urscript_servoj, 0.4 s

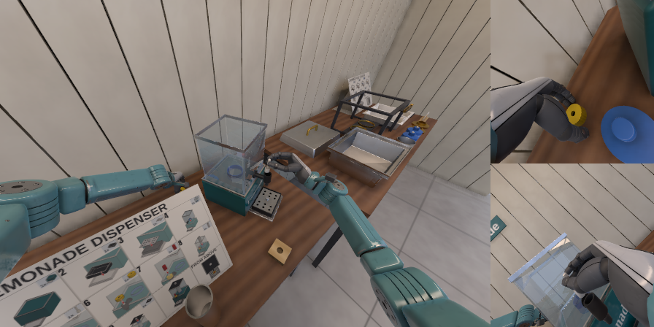R joints 42 12 -23 61 126 -49 -13, 600 -31 239, -16 98 10, 97 14 18, 4, tips 16 37 124, 21 57 125, 4 55 126. L joints 76 45 -100 70 43 -40 69, 615 359 16, 0 0 -100, -97 -26 0, 58, tips 15 -11 124, 21 -83 125, 4 -84 125. Torso joints 298. Base. Head 6 40. Camera 156 10 603, 76 9 -65, 11 -99 0
servoj([0.7387, 0.2022, -0.3971, 1.0709, 2.1906, -0.8596, -0.2322]) # right
rq_move(245) # right
set_thumb([0.016, 0.037, 0.124]) # right
set_index([0.021, 0.057, 0.125]) # right
set_middle([0.004, 0.055, 0.126]) # right
servoj([1.3275, 0.7908, -1.7375, 1.2248, 0.7591, -0.6958, 1.2036]) # left
rq_move(101) # left
set_thumb([0.015, -0.011, 0.124]) # left
set_index([0.021, -0.083, 0.125]) # left
set_middle([0.004, -0.084, 0.125]) # left
set_torso([0.298])
set_base([0.000, 0.000, 0.0000])
set_head([0.1121, 0.7043])

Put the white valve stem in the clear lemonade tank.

servoj([0.7411, 0.2370, -0.4410, 1.0944, 2.1434, -0.8226, -0.1567]) # right
rq_move(255) # right
set_thumb([0.017, 0.051, 0.120]) # right
set_index([0.021, 0.051, 0.122]) # right
set_middle([0.004, 0.049, 0.123]) # right
rq_move(100) # left
set_middle([0.005, -0.084, 0.125]) # left
